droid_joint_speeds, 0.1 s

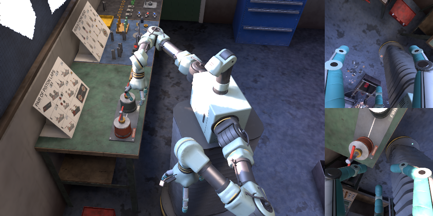R joints 101 70 -89 136 131 -100 -62, 351 -265 234, 8 19 -98, -93 37 0, 59, tips 0 -38 140, 33 19 140, -33 19 140. L joints 137 73 -99 122 -117 147 -49, 305 368 385, 0 0 -100, 72 -70 0, 142, tips 0 82 147, 71 -41 147, -71 -41 147. Torso joints 387. Base. Camera 533 850 1390, -19 -65 -73, -97 25 2

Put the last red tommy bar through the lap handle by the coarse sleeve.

done
